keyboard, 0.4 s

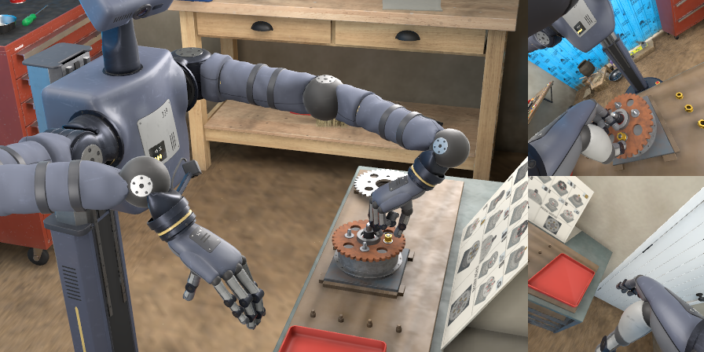R -88 721 934, 0 100 0, 91 0 -42, 96, tips 15 -12 123, 21 106 124, 4 106 125, -13 107 122, -28 104 102. L 219 852 1321, 0 100 0, 100 0 -8, 10, tips 15 -29 125, 15 -64 125, 7 -43 74, -10 -40 66, -21 -39 59. Base. Camera 1826, -2 48 88, 100 4 0

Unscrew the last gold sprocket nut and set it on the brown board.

L> f4 x10 thumb 0 -11 0 index 0 9 1
